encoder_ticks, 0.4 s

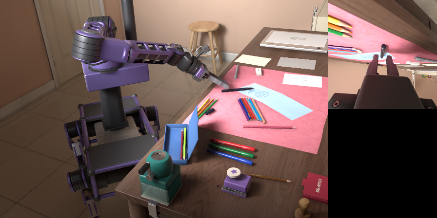R joints -163 -80 -107 135 -152 39 -104, 302 428 34, 20 79 -59, -97 23 -1, 18. Torso joints 13. Camera 1414 -106 634, -84 21 -50, 28 96 -7
197,1142,826,3580,324,2492,861,18,13

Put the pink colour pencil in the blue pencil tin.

227,1254,841,3525,448,2388,832,18,13
